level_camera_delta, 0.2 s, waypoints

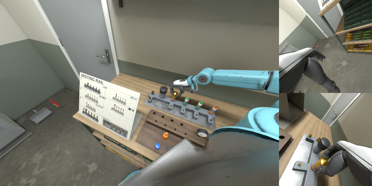R 252 468 455, 0 100 0, -64 0 77, 27, tips 15 26 124, 24 67 126, 6 68 126. L -399 685 -188, 0 100 0, 50 0 -87, 96, tips 15 12 123, 21 -106 124, 4 -106 125. Base. Head -30 46. Camera 1439, 0 71 70, 100 0 0

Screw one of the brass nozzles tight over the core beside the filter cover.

R501500500500532500484t502522493i498488496m499487495 L500500500 B500500500
